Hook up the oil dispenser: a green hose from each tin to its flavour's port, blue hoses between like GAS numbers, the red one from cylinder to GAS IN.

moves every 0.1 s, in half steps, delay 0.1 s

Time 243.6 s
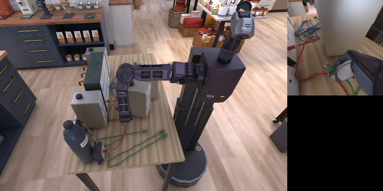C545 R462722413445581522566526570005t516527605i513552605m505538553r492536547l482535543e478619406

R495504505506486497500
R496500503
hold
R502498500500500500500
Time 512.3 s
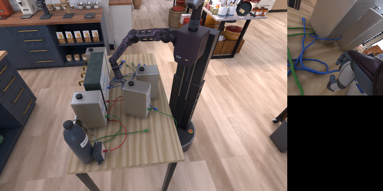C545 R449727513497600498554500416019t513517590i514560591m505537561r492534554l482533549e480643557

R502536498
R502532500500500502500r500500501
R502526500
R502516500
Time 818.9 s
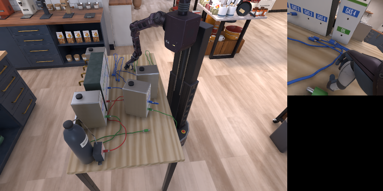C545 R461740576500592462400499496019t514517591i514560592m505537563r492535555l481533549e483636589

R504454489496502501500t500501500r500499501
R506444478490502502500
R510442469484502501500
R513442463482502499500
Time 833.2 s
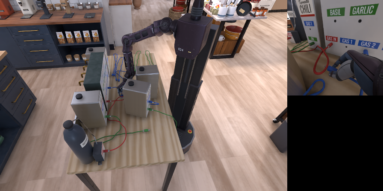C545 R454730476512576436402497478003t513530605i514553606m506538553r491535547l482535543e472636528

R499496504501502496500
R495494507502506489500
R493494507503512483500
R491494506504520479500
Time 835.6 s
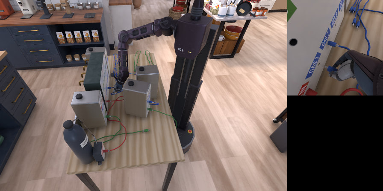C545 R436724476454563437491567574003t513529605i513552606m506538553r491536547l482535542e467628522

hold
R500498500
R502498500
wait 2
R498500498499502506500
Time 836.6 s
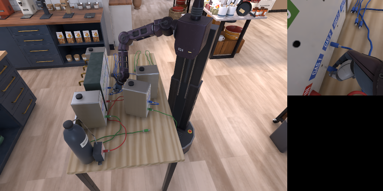C545 R434725475448558437486567573003t513529605i513552606m506538553r491536547l482535542e468630521

hold
hold
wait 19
R498498500
R496498499
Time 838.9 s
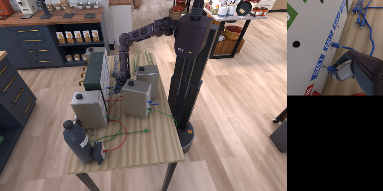C545 R433725475444554437482566573003t513529605i513552606m506538553r491536547l482535542e468632520

R494498499
R491500498
R491500498
R491498498
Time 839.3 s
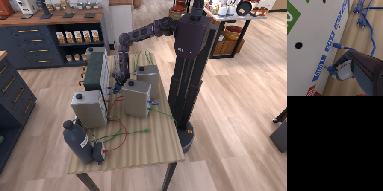C545 R431725475444554437482566573003t513529605i513552606m506538553r491536547l482535542e468631520

R489498498t503520493i504479492
R487498498t503523491i504476490
Rt504526489i504473488
Rt505528487i501471485
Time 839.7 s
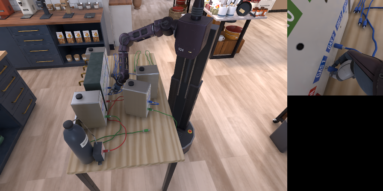C545 R430725476444555437483566573002t510530605i517552607m506538553r491536547l482535543e468632520

Rt506530485i503468483
R495498495t507531484i505467482
hold
Rt508531484
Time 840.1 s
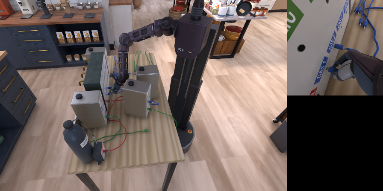C545 R430725476444555438483566573002t508531604i514552606m506538553r491536547l482535543e468631520

R498496492
R502492489
R502490489
R498492490498500502500
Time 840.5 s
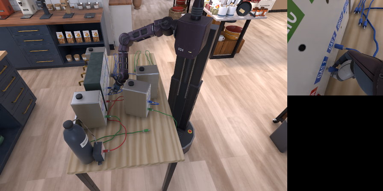C545 R430724476444555438483566573002t509531604i513553606m506538553r491536547l482535542e468631520

R494494491
R492494489
R492494489
R492496491
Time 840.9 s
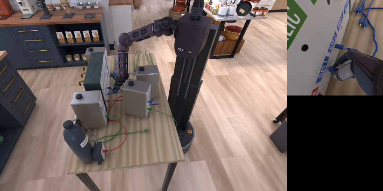C545 R429724475444555438483566573001t509532604i513554606m506538553r491536547l482535542e468631520

hold
hold
hold
R499498496t507526487i506468485m500500501r500500501l500500501
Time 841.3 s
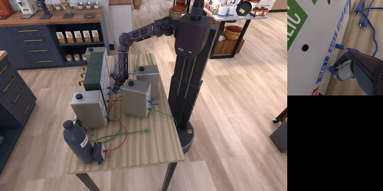C545 R429724475444555438483566573001t509532604i513554606m506538553r491536547l482535542e468631520

R504500501t505512495i503482493m500500502r500500503l501499503
R504502501t504495500i501498498m500499505r500498506l501498506
R502502502t503489500i500505499m500499508r500498507l500499504
Rt503489500l500499503
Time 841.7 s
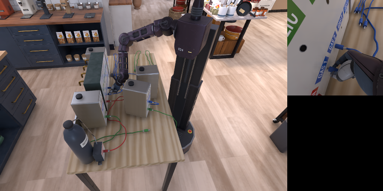C545 R429724475444554438483566573003t510530604i513553606m506537555r491535550l483534545e468631520

Ri499505500r500499503l500500503
Rt500497500i499502500m500500502l500500503
Rr500500501l500500504
Ri500499500l500500502
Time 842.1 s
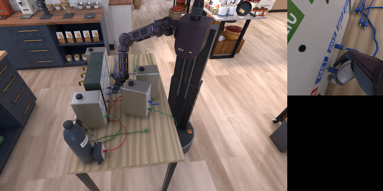C545 R430724476444554437482566573016t513519604i513559605m506537561r492534555l482533549e468631520

Rl500499500
Rl500500499
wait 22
R508500500502502498500
R516500501501504496500
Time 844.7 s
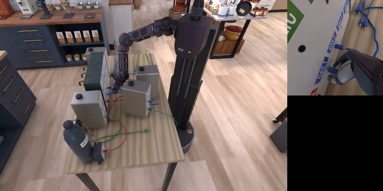C545 R429725476444554437482566573015t513520604i513558605m506536562r492534555l482533550e468631520

R522500500501506494500
R525502501501508494500
R524502499501508494500
R520502500501506494500
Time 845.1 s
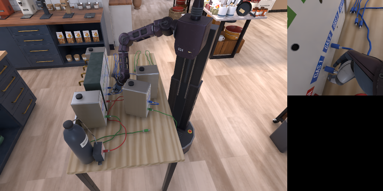C545 R433725476443556440488566574015t513520604i513558605m506536562r492534555l482533550e468631520

R512500500
R506498499500502500500
R504498499
hold
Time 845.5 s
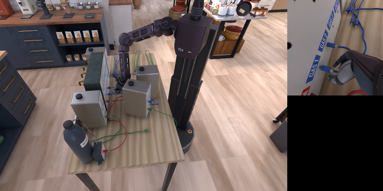C545 R435725476443558442492566574015t513520604i513558605m506536562r492534555l482533550e468631520

hold
R502502498
Rt500504500i500495500
R502502498
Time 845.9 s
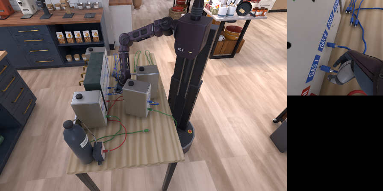C545 R435726476443558442492566574015t513520604i513558605m506536562r492534555l482533550e468631520

Ri500495500
Rt500503500i501494500
Rt500503500i501495500
Rt500503500i501494500
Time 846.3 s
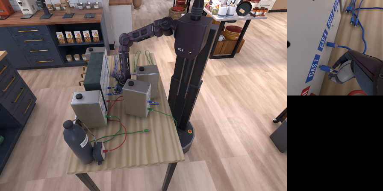C545 R435726476443558442492566574007t513524604i513551606m506536562r492534555l482533550e468632520

Rt500503500i500494500
Rt500503500i500495500
Rt500504501i500497500
Rt500504500i500500499
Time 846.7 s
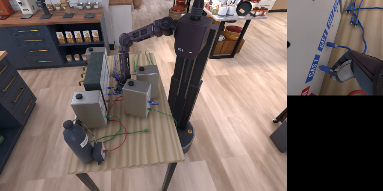C545 R435726476443558442492566574001t513528604i513547606m506536562r492534555l482533550e468632520

Rt500503500
Rt501511496i503485495r500500499l500500499
Rt502522490i505473488m500500497r500500497l500500498
Rt504529484i507466481
